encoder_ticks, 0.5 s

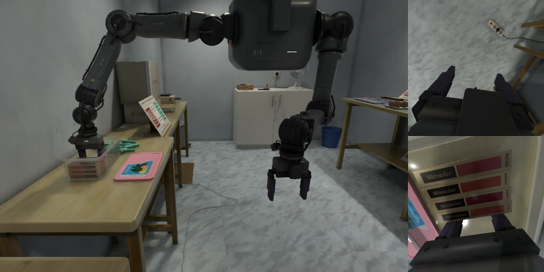R joints -16 97 -62 75 -13 21 -91, 116 -747 25, 0 0 -100, -1 -100 0, 62. L joints 8 -6 -38 86 -1 -96 40, 390 -38 14, 0 0 -100, 0 -100 0, 94. Torso joints 440. Base. Camera 1020 -326 408, -96 4 -29, 5 100 -1
1871,3149,1342,2897,1897,2292,1013,62,2135,1977,1612,3031,2035,954,2502,94,440,0,0,2048

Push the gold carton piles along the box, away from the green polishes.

1868,3184,1315,2929,1931,2295,1037,62,2135,1977,1612,3030,2035,954,2502,94,440,0,0,2048
